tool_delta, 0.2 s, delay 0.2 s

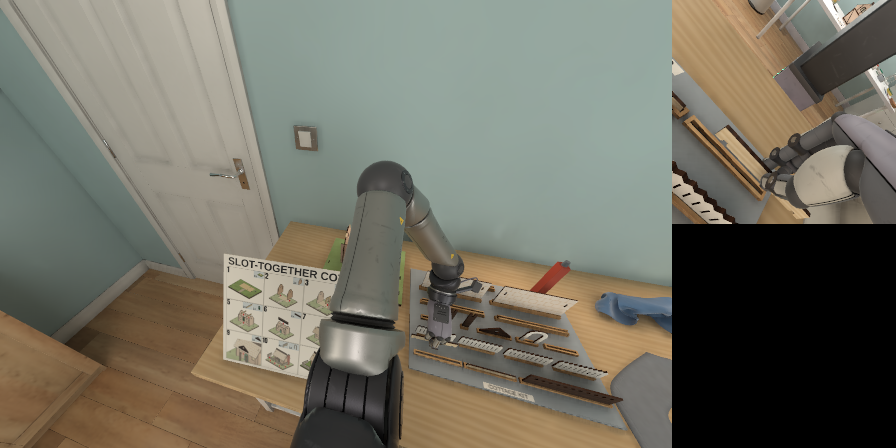R 253 597 250, 0 100 0, -26 0 -97, 0, tips 12 33 104, 20 44 106, 4 45 105, -8 34 48. Base. Head -75 40. Camera 676, 0 64 77, 100 0 0

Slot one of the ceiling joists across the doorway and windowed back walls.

R420439467501500495500t502517493i497491496m500493496r500501499 E501500
